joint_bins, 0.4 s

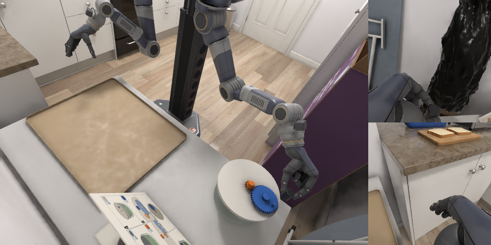R joints -65 18 70 129 -17 -90 41, 448 -198 159, 33 38 -86, 67 -74 -7, 96, tips 15 -12 123, 21 106 124, 4 106 125, -13 107 122, -28 104 102. L joints 86 46 -21 68 27 -54 52, 351 801 193, 76 14 -64, 18 -98 0, 9, tips 16 -29 124, 15 -62 125, 7 -45 63, -10 -43 56, -22 -41 51. Torso joints 508. Base. Camera 786 674 726, -55 -37 -75, -68 72 14

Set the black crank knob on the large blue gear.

128 128 128 128 128 128 128 255 128 128 128 128 128 128 128 128 128 128 128 128 128 128 128 121 127 127 127 119 133 135 0 128 128 128 128 128 128 128 128 128 128 128 128 128 128 128 128 128 128 128
